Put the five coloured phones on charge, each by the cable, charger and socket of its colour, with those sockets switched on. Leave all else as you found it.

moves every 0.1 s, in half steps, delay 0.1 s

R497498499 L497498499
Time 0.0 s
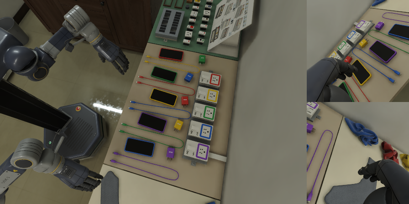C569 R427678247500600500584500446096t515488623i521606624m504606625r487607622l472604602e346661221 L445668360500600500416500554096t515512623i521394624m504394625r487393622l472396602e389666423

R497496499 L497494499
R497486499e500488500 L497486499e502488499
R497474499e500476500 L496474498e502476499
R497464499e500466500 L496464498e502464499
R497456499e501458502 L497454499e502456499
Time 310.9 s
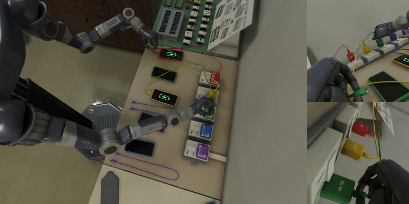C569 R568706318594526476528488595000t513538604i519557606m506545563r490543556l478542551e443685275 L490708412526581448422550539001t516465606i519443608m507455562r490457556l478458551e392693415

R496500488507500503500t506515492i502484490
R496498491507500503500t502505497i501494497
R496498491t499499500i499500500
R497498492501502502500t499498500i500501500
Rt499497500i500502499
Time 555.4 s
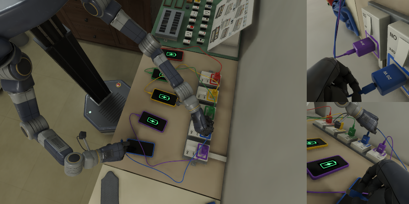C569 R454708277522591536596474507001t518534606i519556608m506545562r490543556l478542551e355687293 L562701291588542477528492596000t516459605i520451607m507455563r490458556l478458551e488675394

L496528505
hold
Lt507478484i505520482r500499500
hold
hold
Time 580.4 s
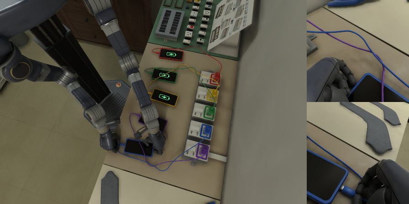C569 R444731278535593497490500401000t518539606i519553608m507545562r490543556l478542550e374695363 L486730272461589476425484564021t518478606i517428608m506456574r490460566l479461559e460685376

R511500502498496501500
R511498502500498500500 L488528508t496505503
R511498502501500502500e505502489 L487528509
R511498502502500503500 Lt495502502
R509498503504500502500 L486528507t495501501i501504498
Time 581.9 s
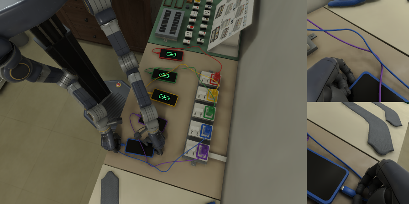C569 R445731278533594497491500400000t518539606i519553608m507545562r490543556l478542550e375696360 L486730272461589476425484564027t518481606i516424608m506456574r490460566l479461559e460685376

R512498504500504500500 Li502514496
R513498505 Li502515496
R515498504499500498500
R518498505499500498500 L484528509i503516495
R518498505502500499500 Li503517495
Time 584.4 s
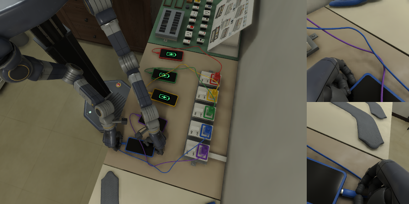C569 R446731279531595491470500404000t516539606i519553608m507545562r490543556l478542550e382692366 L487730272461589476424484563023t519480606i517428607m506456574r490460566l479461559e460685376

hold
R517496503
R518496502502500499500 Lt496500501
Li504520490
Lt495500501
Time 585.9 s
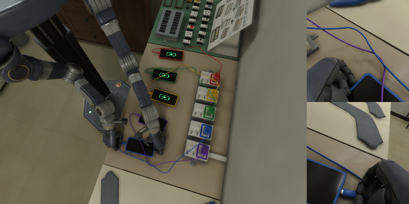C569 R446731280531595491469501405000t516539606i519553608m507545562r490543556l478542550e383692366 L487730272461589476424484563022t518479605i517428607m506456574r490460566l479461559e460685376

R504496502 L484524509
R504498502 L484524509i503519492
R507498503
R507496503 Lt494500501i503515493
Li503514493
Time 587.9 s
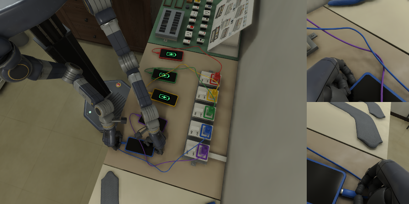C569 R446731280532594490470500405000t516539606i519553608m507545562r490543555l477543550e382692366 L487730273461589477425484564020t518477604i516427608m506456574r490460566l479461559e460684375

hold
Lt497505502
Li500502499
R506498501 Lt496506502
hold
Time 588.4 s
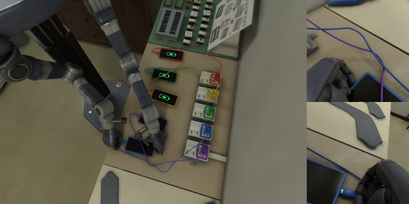C569 R446731280532594490470500405000t516539606i519553609m507545562r490543556l478542551e382692366 L487730273461589477425484564020t518477605i516427608m506456574r490460566l479461559e460684375

R504498502500500500500
R505498504 Lt497506502i500502499
R506498505 Lt498506502
R506498505
R506498505
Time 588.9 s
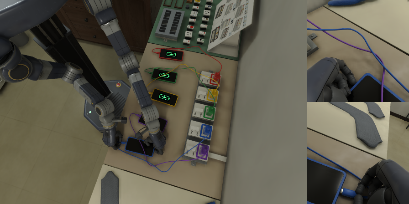C569 R446731281531594490469500405000t516540606i519553609m507545562r490543556l478542551e382692366 L487730273461589477425484564021t518478605i517428607m506456574r490460566l479461559e460684375

R506498505 Lt499506502
Li500501500
Lt500507501
Lt499507501
hold
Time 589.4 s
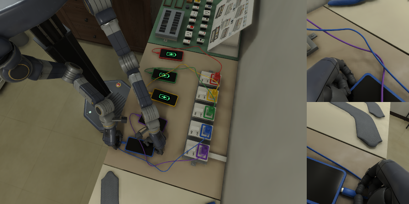C569 R446731281531594490469500405000t516540606i519553609m507545562r490543556l478542551e382692367 L487730273461589477425484564023t520480606i517428607m506456574r490460566l479461559e460684375

Li500501501
hold
hold
R507498503
R508500504
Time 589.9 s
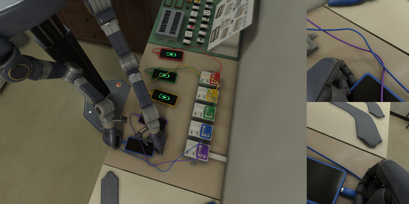C569 R446731281531594490469500405000t516540606i519553609m507545562r490543556l478542551e382692367 L487730273461589477425483564025t520482606i517428608m506456574r490460566l479461559e460684375

hold
R509498506 L487530509i500502499
R512498506 L484530509
R515498504 L482530510
R518498505 L481532508
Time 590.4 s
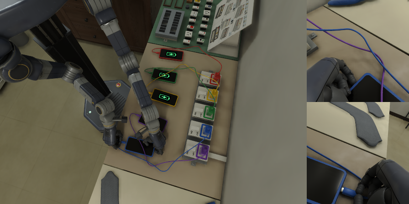C569 R446731281531595490469500405000t516540606i519553609m507545562r490543556l478542551e382692367 L487730273461589477425483564025t520481606i516427608m506456574r490460566l479461559e460684375

R518498505 L480532509i501504499
R519498504 L478534510
R519498504 L478534510i501508498
R518498502 L475534510
R518498502 Li502512498
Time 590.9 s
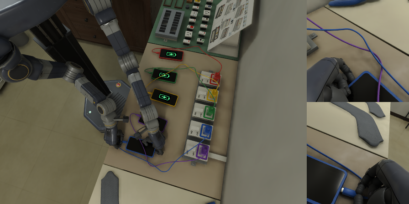C569 R448731282531595490469500405000t516540606i519553609m507545562r490543556l478542551e384691367 L486730273462589476424485563029t520483606i516421608m506456574r490460566l479461559e460685376

Li502514498
Li502515497
Li502517497
Li503518497
Li503519496
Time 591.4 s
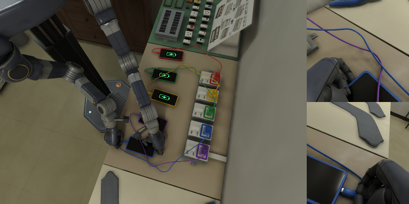C569 R448731282531595490469500405000t516540606i519553609m507545562r490543556l478542551e384691367 L486730272462589475424485563030t520483607i516421608m506456574r490460566l479461559e460685376

L476536512i503520495
R517498503499500498500 Li503521495
R517498503501504497500 Li504522494
R517496503502510499500 Li504523494
R515496504501514502500 Lt497501500i504523493
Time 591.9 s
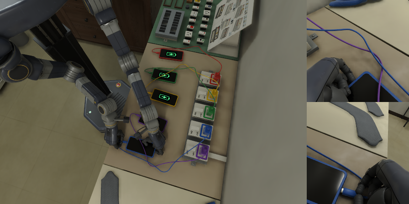C569 R448731282530595490465501406000t516540606i519553609m507545562r490543556l478542551e385691367 L486730272462589475424485563030t520484607i516422609m506456574r490460566l479461559e460685376

R517498503501514502500 Li504524492
R517498503502512499500 Li504524491
Li504525491
R520498501 Lt496500500
Li504525490
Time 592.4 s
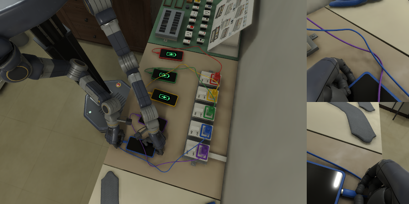C569 R448731282528595488455502411000t516540606i519553609m507545562r490543556l478542551e390688369 L487730272462589475424485563030t520485607i516423609m506456574r490460566l479461559e460685376

R523496501 Li505525490
R523496501499500498500 Li505525489
R524496500500500500500
hold
R517496500498498497500 Li504525488
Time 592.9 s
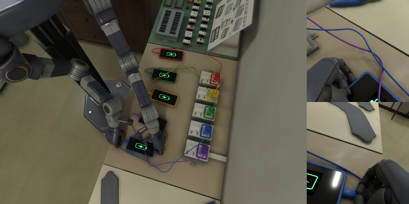C569 R449731282526596489454502411000t515540606i519553609m507545562r490543556l478542551e392687369 L487730272462589475424484563031t521485607i516423609m506456574r490460566l479461559e460685376

R517498500
hold
Lt495500499i505525487
hold
hold
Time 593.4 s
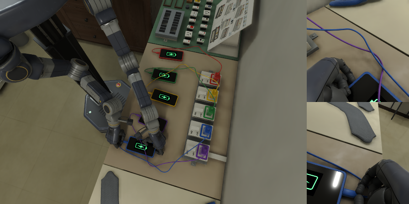C569 R449731282527596488454502411000t515540606i519553609m507545562r490543556l478542551e392687369 L487730272461589475424484563031t520485607i516423609m506456574r490460566l479461559e460685376

L475536513
R514498500 L476534512
R510498500 L479534512
R508496502 L482532513
R504496502 L484530511
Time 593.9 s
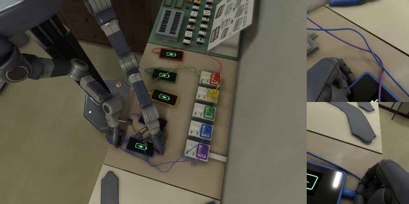C569 R449731282527595488455502411000t515540606i519553609m507545562r490543556l478542551e391688369 L487730272461589476424483563031t521486607i516425608m506456574r490460566l479461559e460684375

R501496502 L485530510
R500496500 L485528510t493498499
R502496499 L485528510i504519491
L484528509i503516493
hold
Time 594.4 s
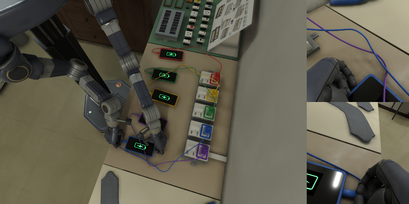C569 R448731283528595488455502411000t515540606i519553609m507545562r490543556l478542551e390688369 L488730272460589477425483563020t520484607i520441600m506456574r490460566l479461559e461684375

Lt494500500i500505500
Li497487508
Lt496503500i496483509
Lt497503500i497482507
Li497482507
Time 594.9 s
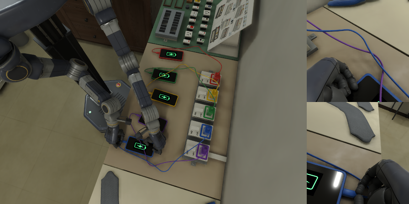C569 R448731283528595488455502411000t515540606i519553609m507545562r490543556l478542551e391688369 L487730272461589477425484564018t517482606i519440602m506456574r490460566l479461559e460684375

Rt505516490i504485487m500500502r500499502l500499501 Lt500503500i497481508
Rt502500497i500502496m500499507r500498505l501498505 Li496481508
Rt501487501i498515499r500496507l501497506 Lt502502500i496482508
Rt501484500i498517499m499499509r500498508l500499505 Li496484508
Rt501482502i498515501r500499505 Lt501500500i496484509
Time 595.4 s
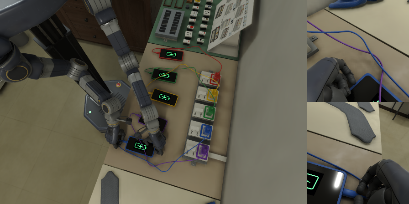C569 R448730282528595488455502411002t516535605i518561607m507544569r490540562l479539556e391688369 L487729272462589476425486564027t517484607i518429603m506456574r490460566l479461559e460685375

Rt501490500i499506500m500500504r500501503l500500502 Lt500495499i496485509
Rt500498500i500501500m500500502 L493530507504500502500t498495500i500501502
Rt500502500i500499500r500500501l501500502 Lt498494499i500502501
Lt497495499i500504501
Ri500499500 Lt497494500i500505501
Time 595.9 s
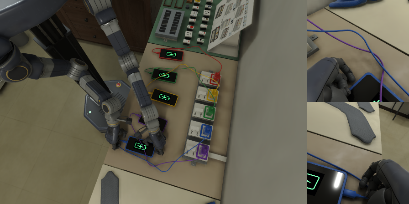C569 R448730283528595488455502411018t517523606i517570607m506543574r490540566l479539559e391688369 L487730273462589476425485564028t520482606i516422609m506456574r490460566l479461559e460685376

Rl500500501 Lt496494500i500505501
L493528507t496494500
Li500503500
Lt495495500
Lt495496500i500504499
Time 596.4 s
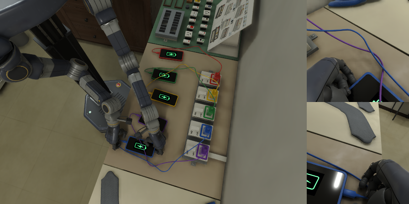C569 R448730282528595488455502411017t517524607i517570607m506543574r490540566l479539560e391688369 L487730272462589476425485564022t519478605i516426609m506456574r490460566l479461559e460685376

Lt495497501
hold
R497494502 Lt494498502i500504499
R494484502t499495500i499504500 Lt494501502i500502498
R492468503t499490502i499510502 Lt494502502
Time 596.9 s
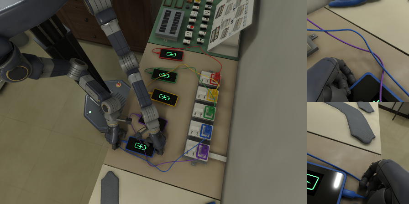C569 R448729283528595488455502411017t517524607i517570607m506543574r490540566l479539560e391688369 L487730272462589476425485564020t518476604i516426609m506456574r490460566l479461559e460685375

R488452504 Lt494503503
R488432501i499506501 L494526509t494504504
R488418496e523486506 L496522508503504501500t494505504i500502499
R485406489 L499518506503508501500t494506504
R483398483 L502510503503512501500t494506504
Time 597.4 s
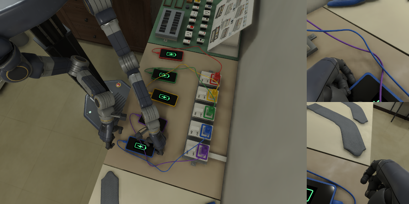C569 R445712282528595488455502411032t516515609i516579609m506543574r490540566l479539560e394685372 L487730272461589477426484565020t517477605i517427607m506456574r490460566l479461559e460684375

R485400481 L508496502503512501500t494506504
R486410483 L513480501502512499500t493508504i499495501
R488434489 L510456500499510498500t493510503i499493502
R489460495 L505432504t501505501
R494482499 L494418512t505500499
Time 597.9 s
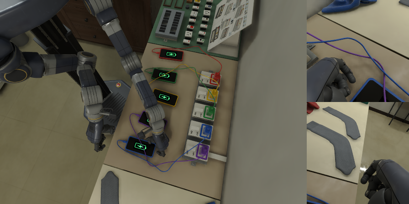C569 R441689278528595488455502411032t516514608i515579609m506543574r490540566l479539560e408676372 L490723272459589482432483572034t509488610i516423608m506456574r490460566l479461559e463681373

L484412519500502500500t506497498
L474408525
L469408529
R498500501 L469416529
L471426525
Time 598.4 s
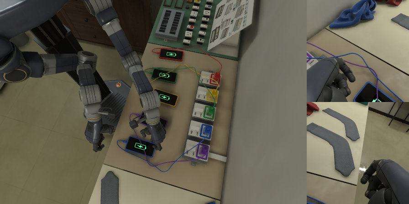C569 R441687278528595488455502411032t516514608i515579609m506543574r490540566l479539560e409675372 L484699278459590482433484572032t515486608i516421609m506456574r490460566l479461559e464682374

L480446516
L488468511
L493486505
L497494502
hold
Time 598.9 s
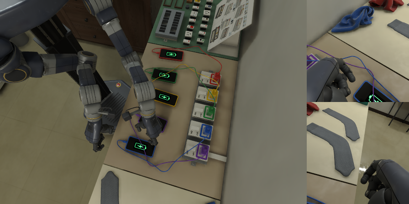C569 R441687278528595488455502411032t516514608i515579609m506543574r490540566l479539560e409675372 L481688281459589483433483572032t515486608i516421609m506456574r490460566l479461559e464681373

L498500501
hold
hold
hold
L498500501
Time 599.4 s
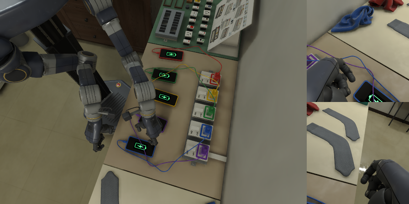C569 R441687278528595488455502411032t516514608i515579609m506543574r490540566l479539560e409675372 L481688281459589483433483572032t515486608i516421609m506456574r490460566l479461559e465680373

R497500502
hold
hold
hold
hold
